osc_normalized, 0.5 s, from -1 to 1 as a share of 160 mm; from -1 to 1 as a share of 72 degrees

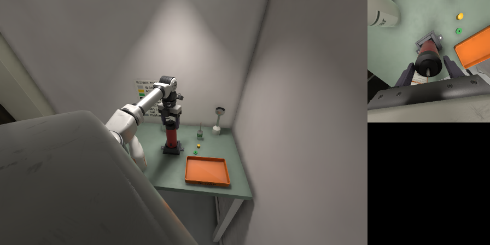R 556 504 1083, -1 1 -100, 34 -94 -1, 72. Base. Head 46 35. Camera 231 64 1479, 57 59 -57, 72 -69 0

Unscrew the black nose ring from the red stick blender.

[0.000, 0.000, 0.000, -0.010, 0.009, -0.787, -0.31, 0.000, 0.000, 0.000, 0.000, 0.000]
